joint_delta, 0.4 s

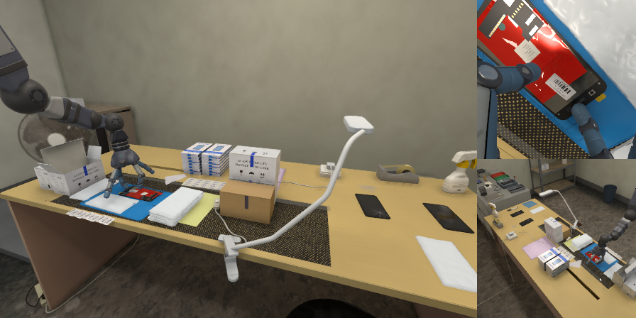R joints -4 13 58 33 -71 -115, 335 -62 30, -3 -18 -98, 4 98 -18, 55, tips 0 -32 147, 115 0 129, -2 38 150, -114 0 129. Torso joints 486. Base. Camera -292 -703 445, 89 29 -36, 31 -95 0

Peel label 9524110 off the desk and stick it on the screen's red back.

R648472551161467687503t500499500i500500500m501500499r500500500 B500500500
